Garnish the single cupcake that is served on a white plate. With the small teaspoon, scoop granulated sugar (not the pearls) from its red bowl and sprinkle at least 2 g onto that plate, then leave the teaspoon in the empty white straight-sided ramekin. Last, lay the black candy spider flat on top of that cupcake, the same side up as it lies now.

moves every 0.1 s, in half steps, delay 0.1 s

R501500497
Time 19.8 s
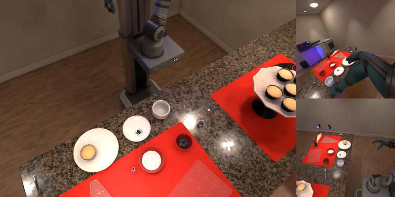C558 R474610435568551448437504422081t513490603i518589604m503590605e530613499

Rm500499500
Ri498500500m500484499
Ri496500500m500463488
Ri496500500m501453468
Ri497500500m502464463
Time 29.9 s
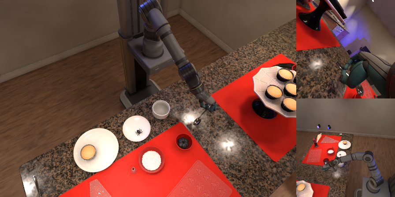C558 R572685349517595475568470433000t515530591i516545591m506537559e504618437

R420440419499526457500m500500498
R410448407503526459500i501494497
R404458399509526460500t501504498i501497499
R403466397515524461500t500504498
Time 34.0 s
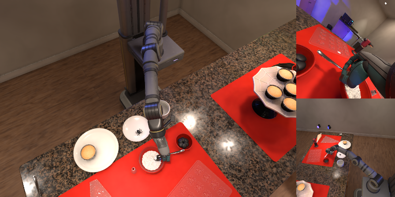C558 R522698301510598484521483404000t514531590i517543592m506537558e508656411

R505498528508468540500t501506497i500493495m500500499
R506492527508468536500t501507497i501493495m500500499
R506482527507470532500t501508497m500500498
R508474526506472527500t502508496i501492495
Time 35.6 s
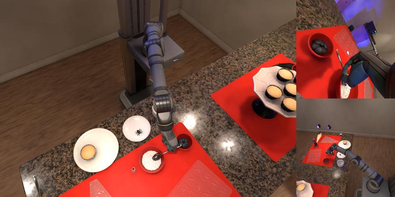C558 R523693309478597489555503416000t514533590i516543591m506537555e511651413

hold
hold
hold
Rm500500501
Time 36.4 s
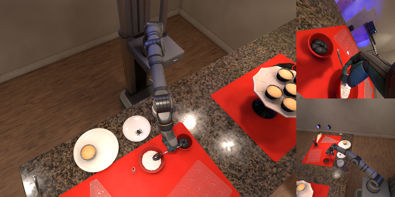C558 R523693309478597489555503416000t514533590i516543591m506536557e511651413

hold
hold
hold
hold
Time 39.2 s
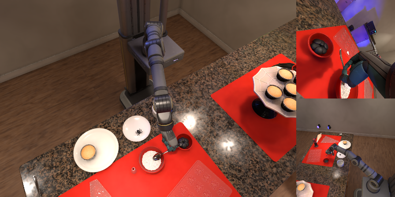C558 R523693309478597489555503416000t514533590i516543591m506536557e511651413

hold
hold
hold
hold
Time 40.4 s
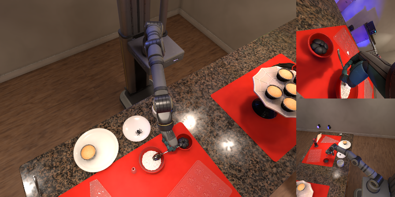C558 R523693309478597489555503416000t514533590i516543591m506536557e511651413

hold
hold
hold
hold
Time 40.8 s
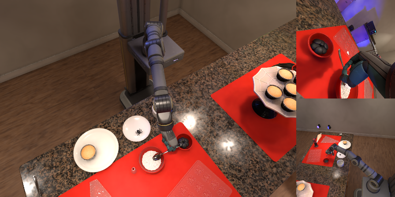C558 R523693309478597489555503416000t514533590i516543591m506536557e511651413

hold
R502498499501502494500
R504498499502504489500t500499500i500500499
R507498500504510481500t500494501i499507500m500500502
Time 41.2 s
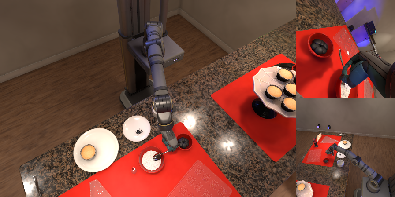C558 R523693309479597490555503416000t514533590i516543591m506536557e511651413

R511496498504514473500t500490502i499513501m499500504
R513496498505518465500t500490501i498513501m499500504
R515496497506518462500t500493500
R515496497506520459500t500497499m500500502
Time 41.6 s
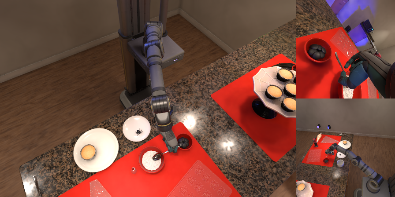C558 R525693309488599492550499414004t514527591i515551592m505536560e510652412

R515496497506520459500
R515496497506520459500
R513496498506518462500
R512498499505514468500
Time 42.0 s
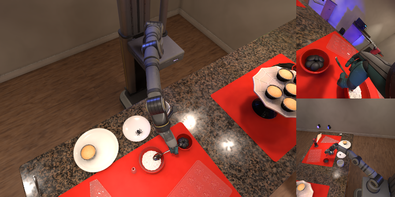C558 R528693309512599496539491408012t514522590i514557592m505536562e508653412

R509498499503510476500
hold
R503498501500504493500
R502500499501502497500
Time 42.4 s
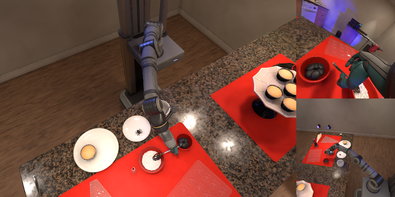C558 R530692309526597497531488406012t514522590i514557592m505536562e506652412

R500498500
hold
hold
hold
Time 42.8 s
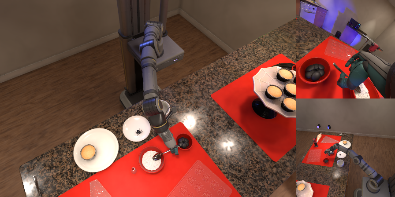C558 R530692309527596497530488405012t514522590i514557592m505536562e505652413

hold
hold
hold
hold
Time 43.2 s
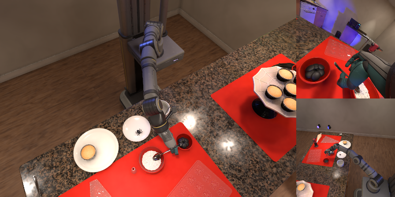C558 R530692309527596497530488405012t514522590i514557592m505536562e505652413

hold
hold
hold
hold
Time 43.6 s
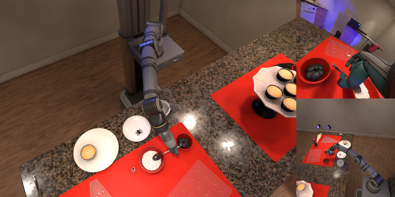C558 R530692309527596497530488405012t514522590i514557592m505536562e505652413

hold
hold
hold
hold
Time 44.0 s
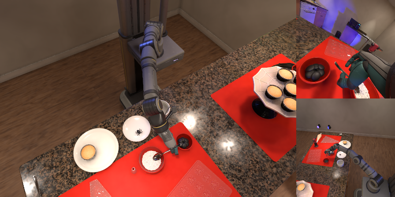C558 R530692309527596497530488405012t514522590i514557592m505536562e505652413

hold
hold
hold
hold
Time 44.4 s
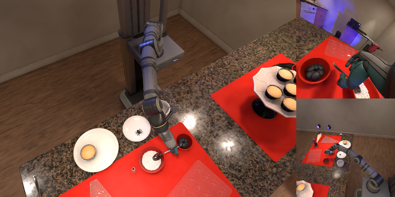C558 R530692309527596497530488405012t514522590i514557592m505536562e505652413

hold
hold
hold
hold
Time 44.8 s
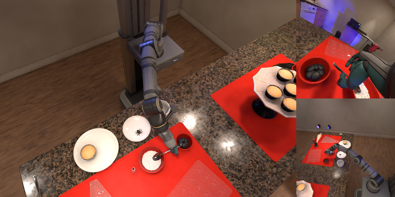C558 R530692309527596497530488405012t514522590i514557592m505536562e505652413

hold
hold
hold
hold
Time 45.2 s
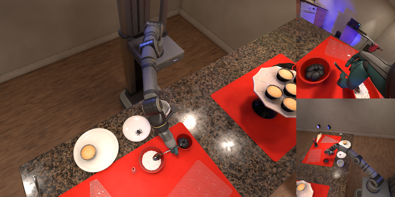C558 R530692309527596497530488405012t514522590i514557592m505536562e505652413

hold
hold
hold
hold
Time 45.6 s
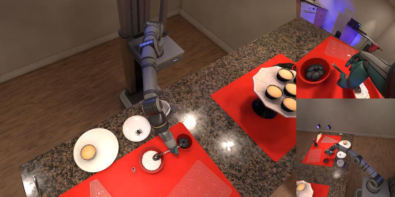C558 R530692309527596497530488405012t514522590i514557592m505536562e505652413

hold
hold
hold
hold
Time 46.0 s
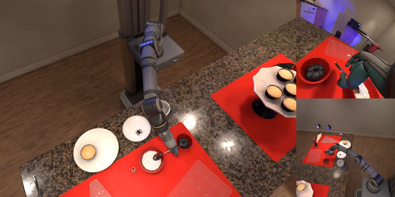C558 R530692309527596497530488405012t514522590i514557592m505536562e505652413

hold
hold
hold
hold
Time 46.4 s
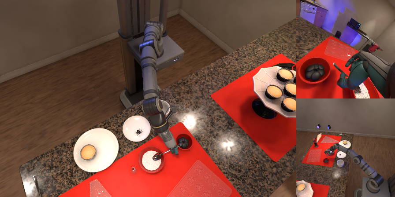C558 R530692309527596497530488405012t514522590i514557592m505536562e505652413

hold
hold
hold
hold
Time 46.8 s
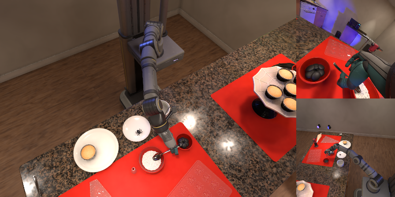C558 R530692309527596497530488405012t514522590i514557592m505536562e505652413

hold
hold
hold
hold
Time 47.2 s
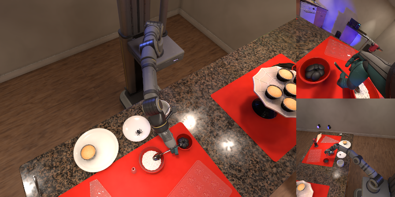C558 R530692309527596497530488405012t514522590i514557592m505536562e505652413

hold
hold
hold
hold
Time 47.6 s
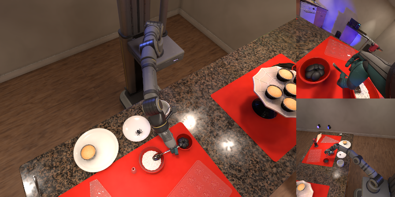C558 R530692309527596496530488405012t514522590i514557592m505536562e505652413

hold
hold
hold
hold
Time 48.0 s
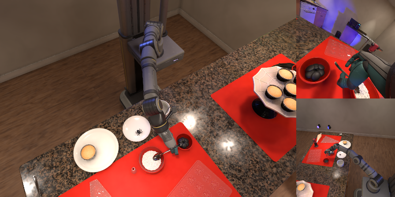C558 R530692309527596497530488405012t514522590i514557592m505536562e505652413

hold
hold
hold
hold
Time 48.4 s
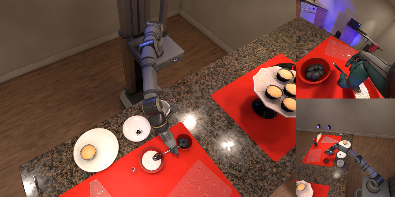C558 R530692309527596497530488405012t514522590i514557592m505536562e505652413

hold
hold
hold
hold
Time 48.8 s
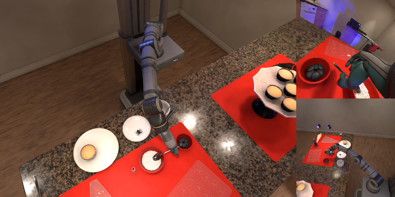C558 R530692309527596497530488405012t514522590i514557592m505536562e505652413

hold
hold
hold
hold
